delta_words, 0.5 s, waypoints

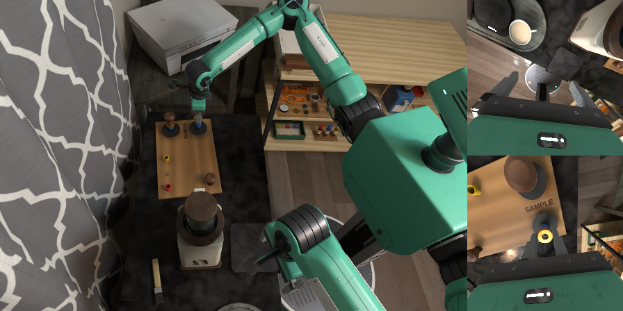R -46 907 777, -1 100 1, -4 -1 100, 31. L 164 710 191, 0 100 0, -35 0 94, 110. Camera 1000, 8 83 55, 100 -10 0

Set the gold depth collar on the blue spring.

R down 23 away 1 tipaway 0 close 7 L right 0 tipaway 0
